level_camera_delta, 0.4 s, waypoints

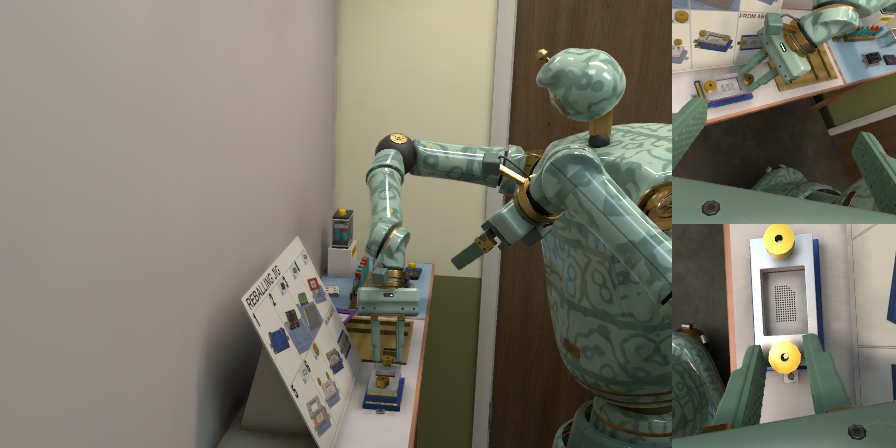R 102 538 1299, 0 90 -44, -100 0 0, 29. L 229 282 1136, -40 60 69, 65 -34 68, 110. Camera 1307, 0 22 98, 100 -2 0

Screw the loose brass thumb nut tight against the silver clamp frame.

R499502500523463513500
